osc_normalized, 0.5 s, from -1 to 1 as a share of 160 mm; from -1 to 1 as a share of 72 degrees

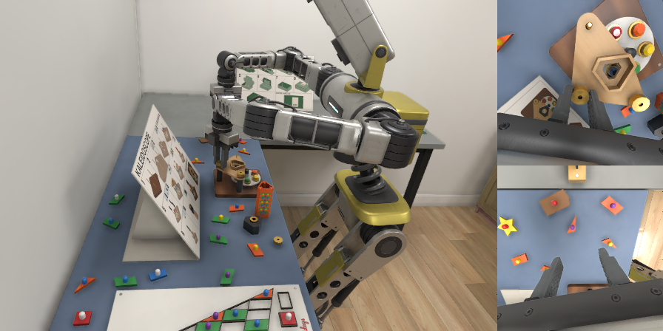R 380 -400 152, -1 0 -100, -97 -23 0, 56. L 407 -139 88, 0 0 -100, -64 77 0, 25. Base. Camera 489 899 675, -15 -86 -49, -99 12 9

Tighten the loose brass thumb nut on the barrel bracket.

[0.000, 0.000, 0.000, 0.000, 0.000, 0.000, -0.02, 0.000, 0.000, 0.000, 0.000, 0.000, -0.801, 0.74, 0.000, 0.000, 0.000]
